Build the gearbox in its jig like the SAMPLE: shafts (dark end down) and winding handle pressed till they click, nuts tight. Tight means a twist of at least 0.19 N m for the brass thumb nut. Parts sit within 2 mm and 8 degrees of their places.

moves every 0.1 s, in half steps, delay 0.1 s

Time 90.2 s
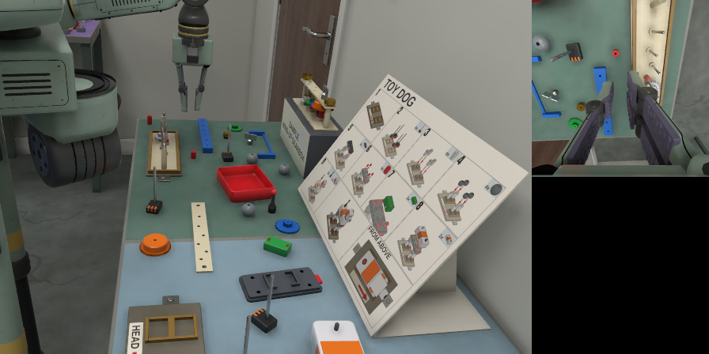C527 R472591508499600502400499496016e388551495

R592474450498538498500
R594474448498536498500
R594472450498536498500
R594474452498536498500
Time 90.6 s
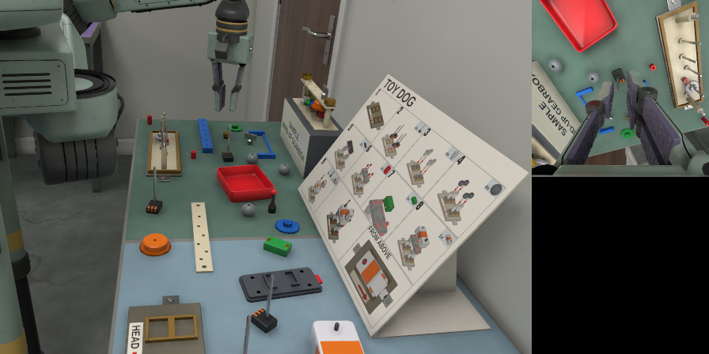C527 R493585496500600500403499524016e409546502

R596474454496536498500
R600476456496536500500
R600476462498536498500e608486501
R600478468498538498500e604488493
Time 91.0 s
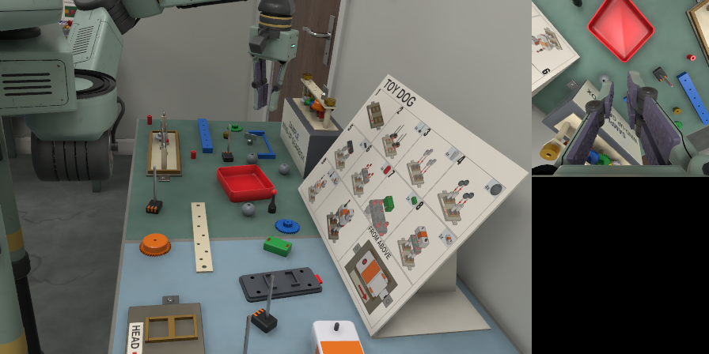C527 R515579487499600498413500550016e433543504

R603480477498538498500
R605484487498538496500
R598488502498534496500
R585494520500528498500
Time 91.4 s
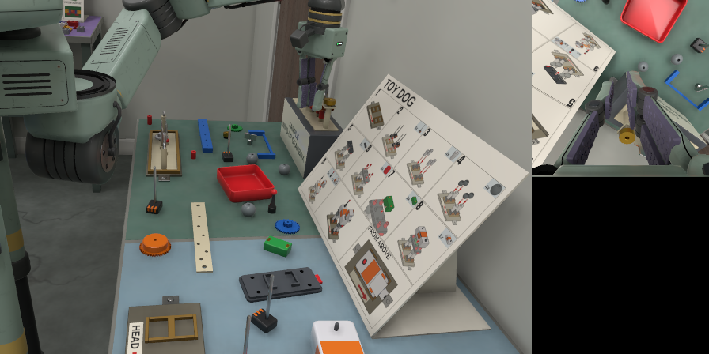C527 R537574482500600496431503572016e456544501

R575500531502522498500
R564506537502516500500
R558512541504512500500
R552522544506510500500
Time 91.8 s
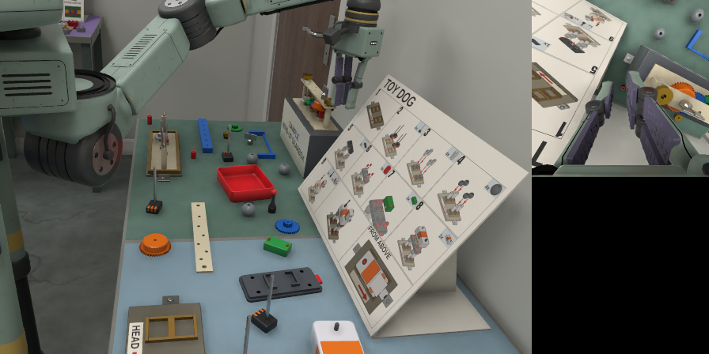C527 R552574488498600496443502582016e471546496

R544532542508508502500
R534542538508506504500
R523540531508504504500
R511532523508502504500
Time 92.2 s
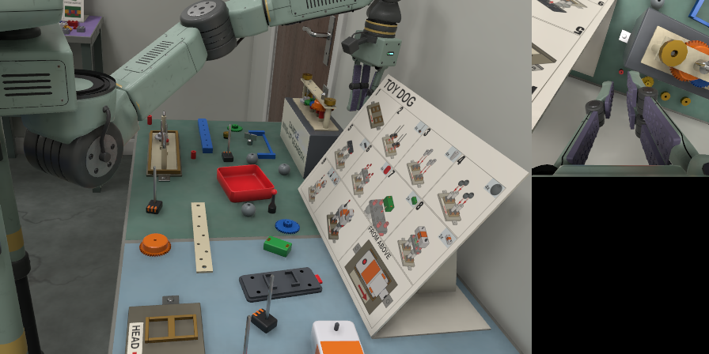C527 R561582496495600500448497586016e479549493

R503518514
R502508504
hold
hold
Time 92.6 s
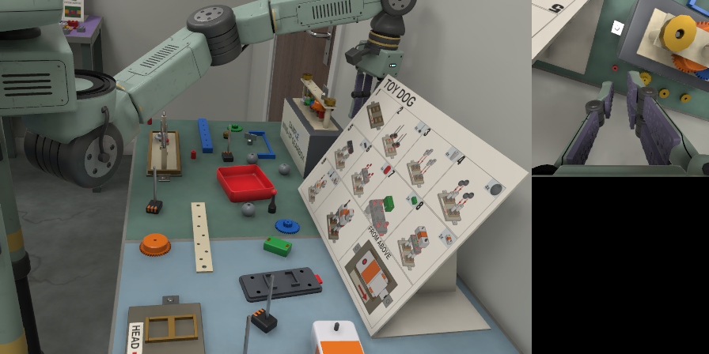C527 R562585498494600503449494586016e480550493

R502516500500506500500
R506530498498512500500
R508542500498510500500
R506548500500506498500
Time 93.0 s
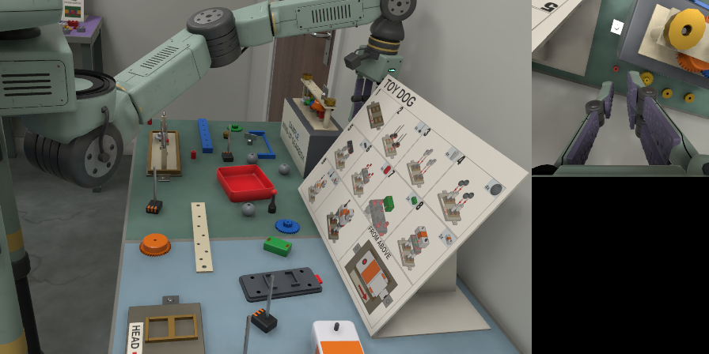C527 R563589498494600503453495588016e480553494

R504550500
R502548502
R502546502
R502544500
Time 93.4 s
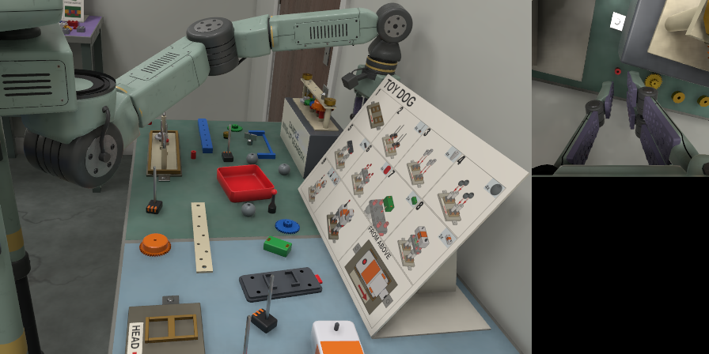C527 R564599498494600503455495589016e479557496

R500544500
R500542500
R500536500
R500528500
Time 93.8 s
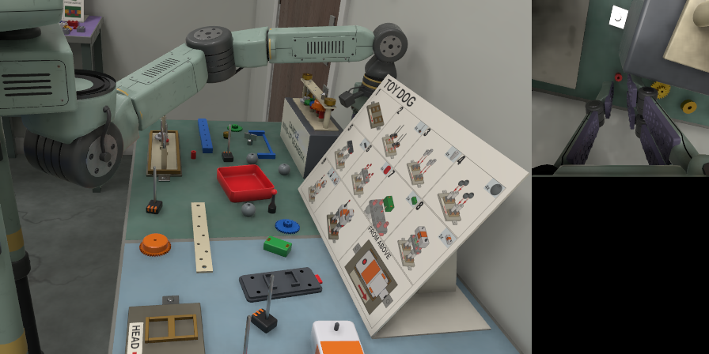C527 R564609498495600503455495589016e478562498

R500514500
hold
R500500500
hold
R500504500
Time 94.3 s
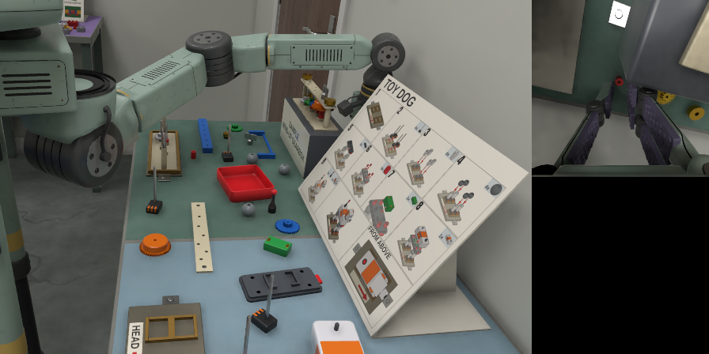C527 R564612498495600503455495589016e478563499

R500516500500502502500
R500530500
R502534498498500500500
R500528500
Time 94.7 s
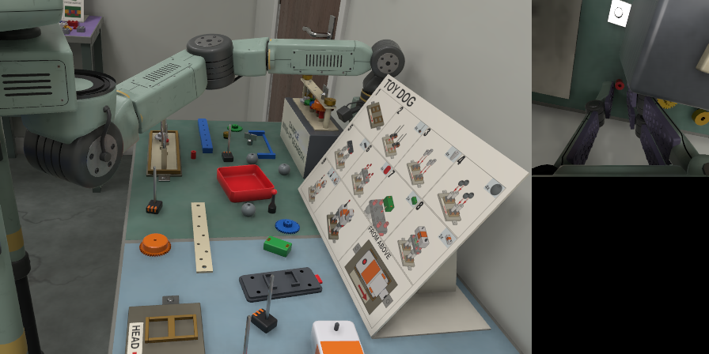C527 R564617498494600503456495589016e478566499

R500514500
R500504500500500500484
hold
hold
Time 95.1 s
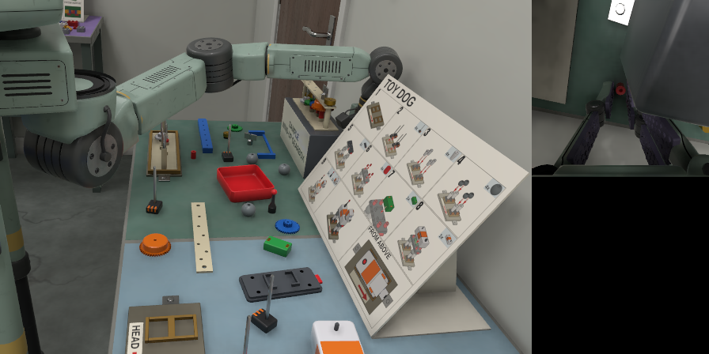C527 R564619498494600502455495589010e478567500

hold
hold
hold
hold
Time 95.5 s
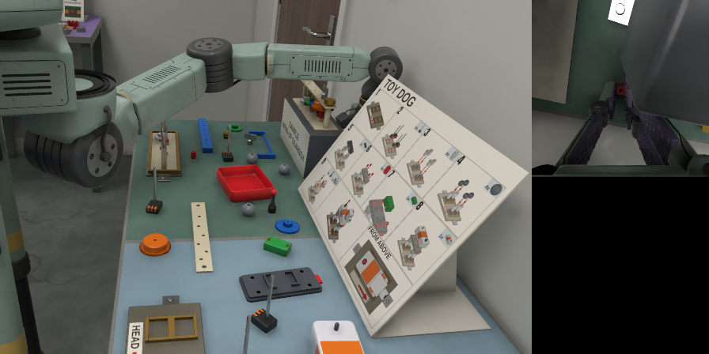C527 R564619498494600502455495589009e478567500

hold
R500498500
R502484498498504496500
R504470494498506494500
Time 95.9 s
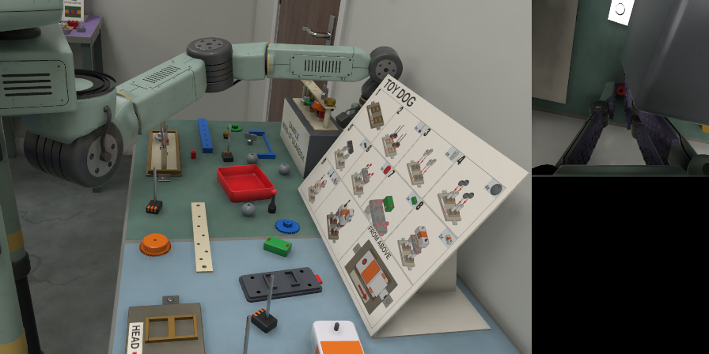C527 R565618498495600502456496590009e478567500

R506458494496504492500
R508450496496500490500
R506446500496496492500
R502446502498492494500
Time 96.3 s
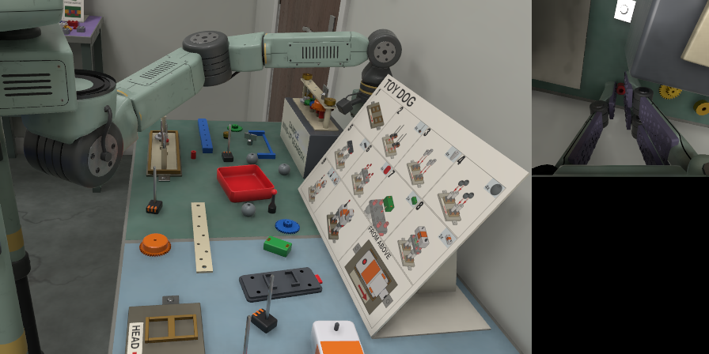C527 R566607497502600500457501590009e476563500

R498444502498492496500
R496440504500494498500
R494436504500496498500
R488432501500498496500
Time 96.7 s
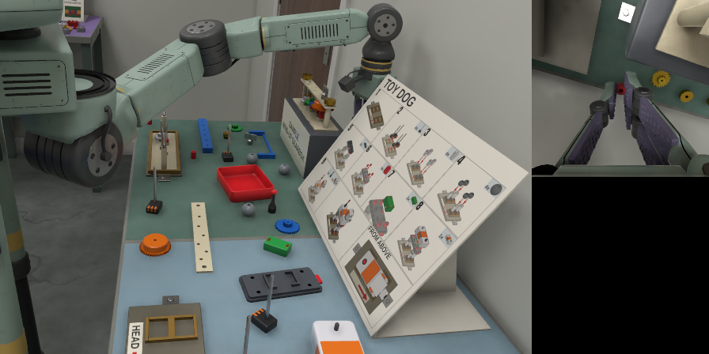C527 R565594498504600499452503588009e475556498

R482428501500498496500
R476424501500498498500
R466424496500498498500
R456428492498496498500
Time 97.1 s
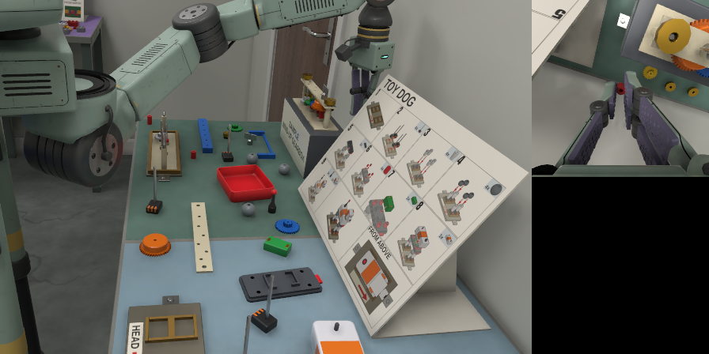C527 R560578498507600500451504587009e471549497

R443440487498492500500
R429452485498490502500e438468509
R413476484498486502500
R403498484496480504500
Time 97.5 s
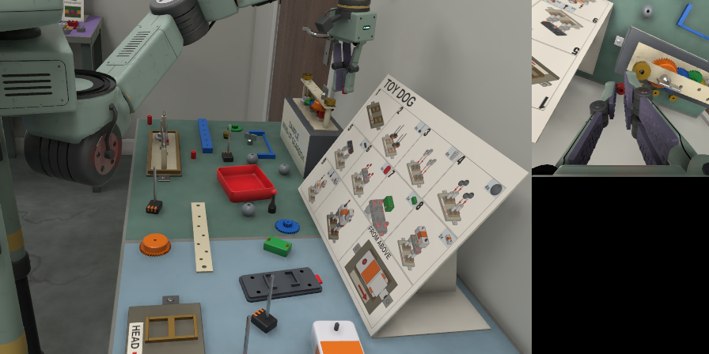C527 R547568495508600500446505584009e462543499

R392518487496474506500
R390532493496472508500
R388540501496470510500
R388544507496468510500
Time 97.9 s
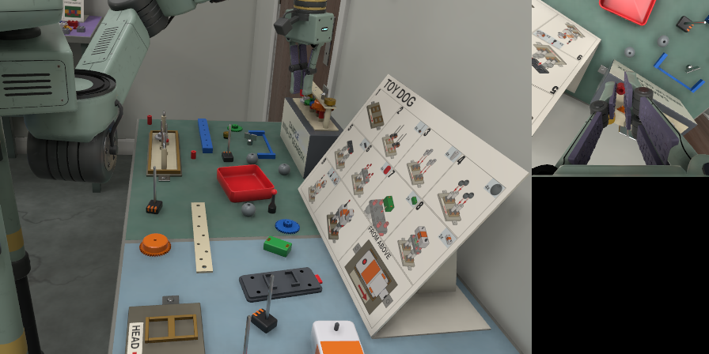C527 R521573493504600499429503570009e435544504

R387546513498466508500e390514501
R389542519498466506500e390516493
R389538523496466506500e391520485
R389534529496464506500
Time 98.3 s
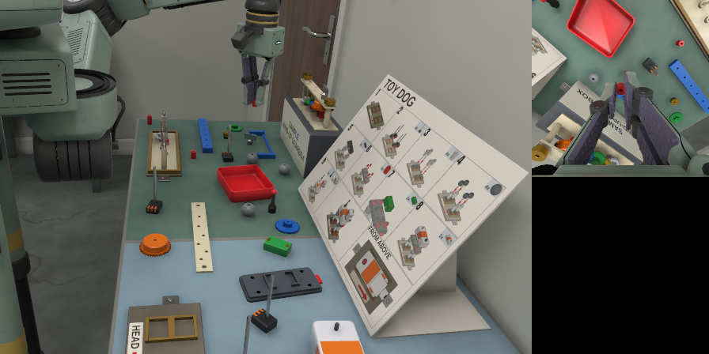C527 R497582496501600498413501550009e410548503

R386530531498464504500
R386530533498466504500
R386530533498468502500e392518449
R388530531498470502500e395498431
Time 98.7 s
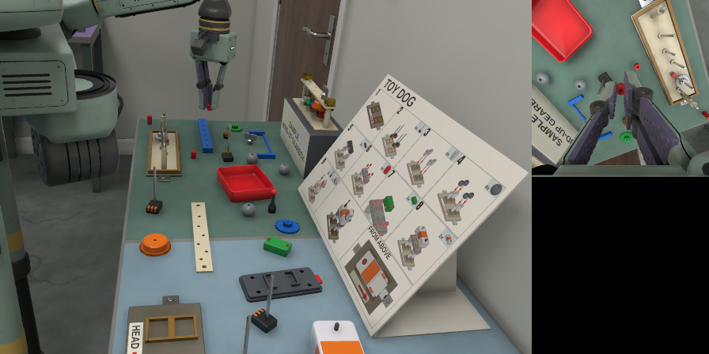C527 R472589503500600497403501526009e387554494

R401530526500474502500e413504436
R417532522500480502500e434520451
R435532519500484502500e450526464
R455530512500490500500e467520474
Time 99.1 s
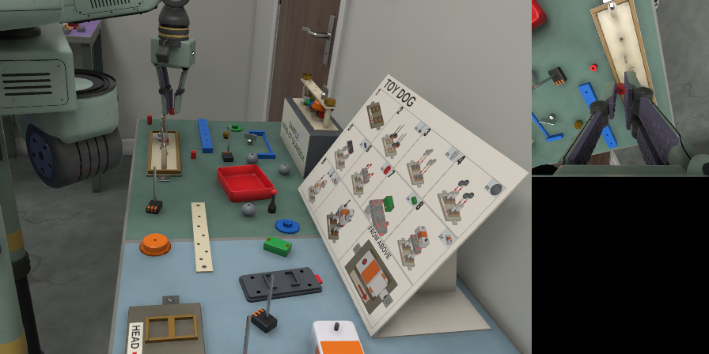C527 R454595508500600496401500510009e371557483

R480526505e483504483
R494522500e494494490
R500514500e498494494
hold
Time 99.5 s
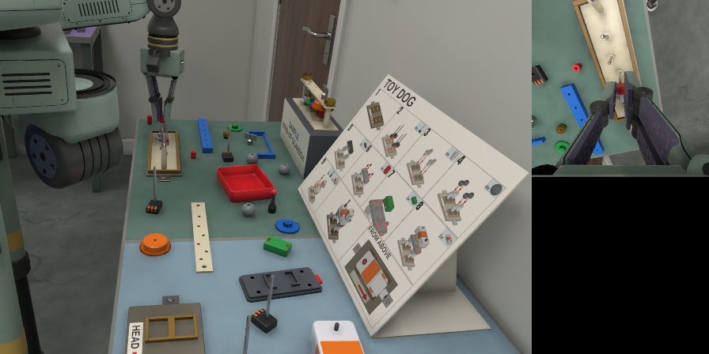C527 R451600509500600496400500509009e368557480

R500500500500498500500
R500498500
hold
R500500500
R502506498500500502500
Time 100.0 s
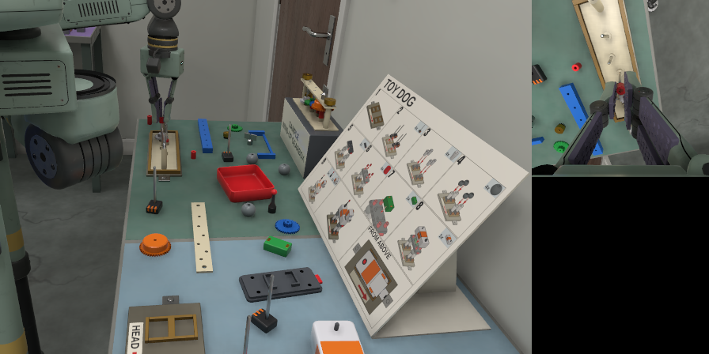C527 R451600509500600496400500508009e368557480

R502512498500500504500
R502514498502500504500
R502512500
R500512500
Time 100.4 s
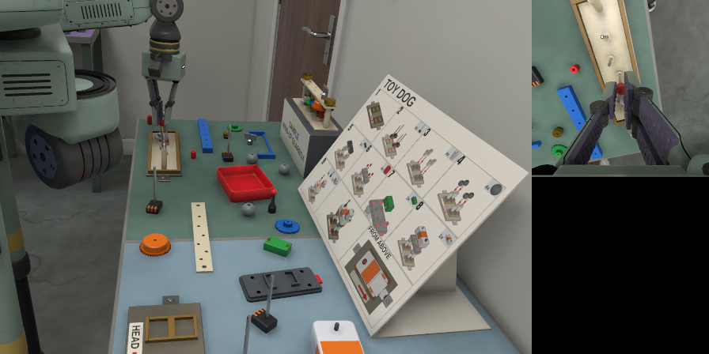C527 R451602508497600497400498508009e369557481

R500512500
R500520500
R500528500
R500530500
